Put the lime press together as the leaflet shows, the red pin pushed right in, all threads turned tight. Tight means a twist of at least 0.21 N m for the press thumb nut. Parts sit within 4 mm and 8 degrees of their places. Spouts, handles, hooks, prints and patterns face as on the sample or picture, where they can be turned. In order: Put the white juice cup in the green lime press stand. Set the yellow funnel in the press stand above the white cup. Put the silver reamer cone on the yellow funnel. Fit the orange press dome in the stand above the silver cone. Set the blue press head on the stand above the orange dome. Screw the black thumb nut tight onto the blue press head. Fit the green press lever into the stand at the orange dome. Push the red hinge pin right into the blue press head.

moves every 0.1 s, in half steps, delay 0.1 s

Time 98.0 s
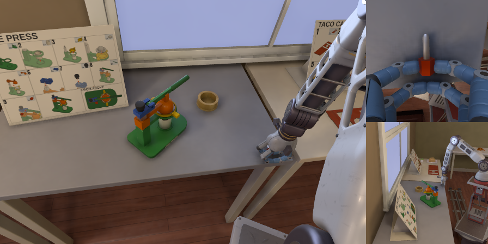C549 R595678362500600500600500507015t518484631i518515630m482505630r482494630e586523340

Rt500509495
hold
hold
R496488501499498502500
R489476501497496503500
R470458501494490506500
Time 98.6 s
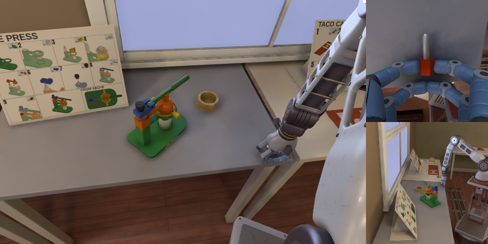C549 R595676362499600500600501508015t518484631i518515630m482505630r482494630e586523340

R448448500491484510500
R422440501489478513500
R405444501487476515500
R395448500488476517500
R393452500488476517500
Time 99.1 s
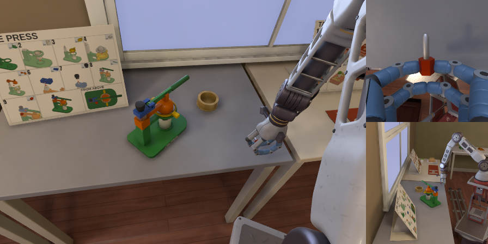C549 R577663362491599490597511523015t518484631i518515630m482505630r482494630e576513337

R393452500490478520500
R391454501490478520500
R392454502490478520500
R390456503490478518500
R390456503492480518500
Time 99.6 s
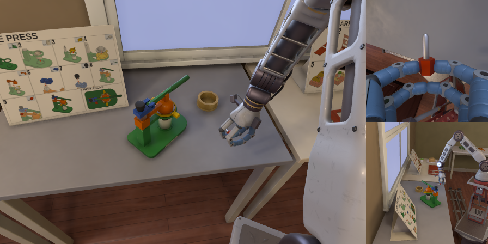C549 R550651362479595479587528540015t518484631i518515630m482505630r482494630e560506334

R390458503491480520500
R390460503493480521500
R389460505493480523500
R389462505493480523500
R391464507493480523500
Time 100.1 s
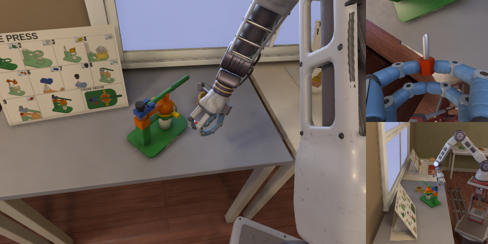C549 R522641362468589468573545552015t518484631i518515630m482505630r482494630e546504333

R393468508495480523500
R401474508497482524500
R424484509496484520500
R450490507497488516500
R475496505
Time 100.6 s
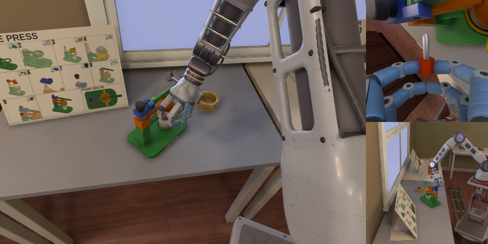C549 R497634365458581458553559561015t518484631i518515630m482505630r482494630e534508334

R491498501
hold
hold
hold
R499500502
R494500505499502502500i500488495
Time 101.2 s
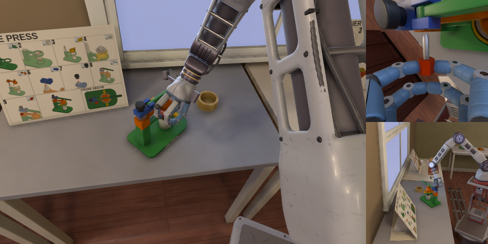C549 R496634365457580458552560561015t518484631i518515630m482505630r482494630e534508334

R491500508
R491500508
R491500508
R491500508
R489500507
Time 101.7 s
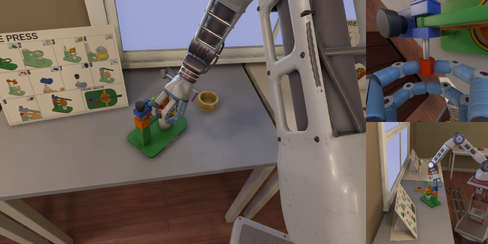C549 R494634366456580458552560560015t518485631i518515630m482505630r482494630e533509335

R489500509
R491500510
R491500510
R491500508
R489500507
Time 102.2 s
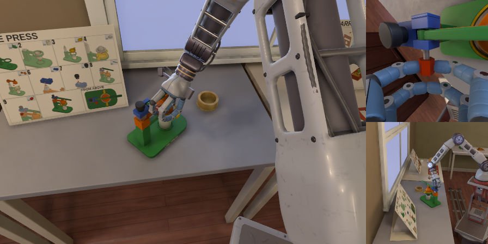C549 R491634369456580458552560560015t518485631i518515630m482505630r482494630e532511336

R489500507
R489500507
R491500508
R491500508
R492500506
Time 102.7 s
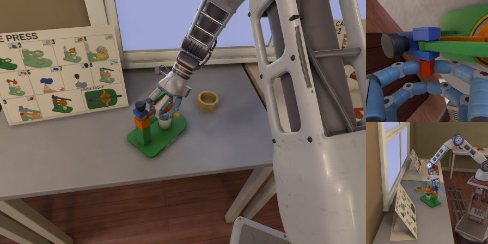C549 R489634370456580458552560560015t518485631i518515630m482505630r482494630e531512336

R494500505
R500500500
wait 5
R499498502t500507496i499491496m500491495r500508495
R501498503t500502499i500497499m500497499r500503499
Rt500499500i500499500m500501500r500499500
R501496503i500501500
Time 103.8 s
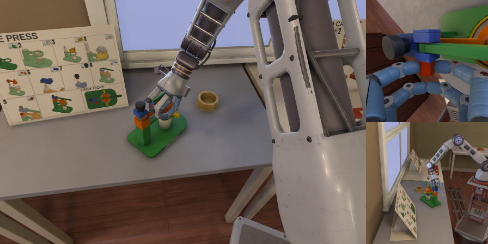C549 R489634371456580458552560560015t518484631i518516630m482506630r482494630e531512337

R503494503
R505492504t500499499m500501499r500499499
R508486507t500497499i500502499m500503500r500497500
R517480507t500493499i500507499m500509500r500491500
R532468506t500492501i500510500m500515501r500485501
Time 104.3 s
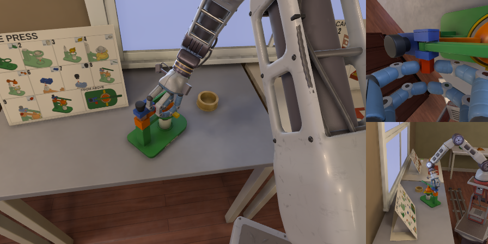C549 R490632371456580458552560560020t518482630i518518630m482508630r482492630e531511336

R547458502t500491501i500511501m500517501r500484501
R563444499t500491502i500511504m500515500r500485500
R572440498t500490505i500511508m500513502r500487502
R576438497t500489510i500511512m500512507r500488507
R572444498t500491512i500509512m500512512r500488512
